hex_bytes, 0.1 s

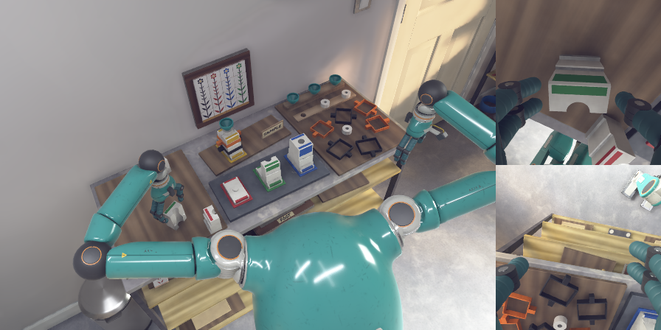R 454 935 807, 0 100 1, -73 1 -68, 99, tips 0 -59 145, 12 57 147, -12 57 147. L -335 1012 672, 0 100 0, 54 0 84, 72, tips 0 45 145, 12 -44 147, -12 -44 147. Base. Camera 1117, -6 77 64, 100 8 0

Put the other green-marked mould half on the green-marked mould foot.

80080080080080080036C80080080080080080080080080080280382C8008008006C5800800800800800800800800800800800800
